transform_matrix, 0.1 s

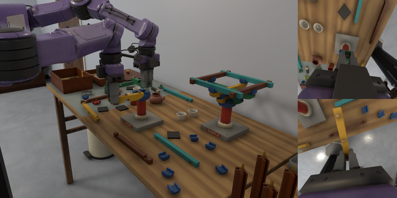R 439 -200 1006, 0 0 -100, 28 -96 0, 15. L 584 -25 992, 0 0 -100, -91 -41 0, 15. Base. Camera 412 -979 1304, 17 92 -36, 98 -19 0
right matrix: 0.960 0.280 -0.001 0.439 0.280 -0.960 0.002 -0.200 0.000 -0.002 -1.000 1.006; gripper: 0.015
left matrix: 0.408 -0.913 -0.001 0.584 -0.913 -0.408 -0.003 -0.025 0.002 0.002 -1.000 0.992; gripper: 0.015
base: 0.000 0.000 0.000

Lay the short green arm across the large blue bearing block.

right matrix: 0.960 0.280 -0.001 0.439 0.280 -0.960 0.003 -0.201 0.000 -0.003 -1.000 1.006; gripper: 0.008
left matrix: 0.408 -0.913 0.000 0.587 -0.913 -0.408 -0.001 -0.024 0.001 0.000 -1.000 0.974; gripper: 0.008
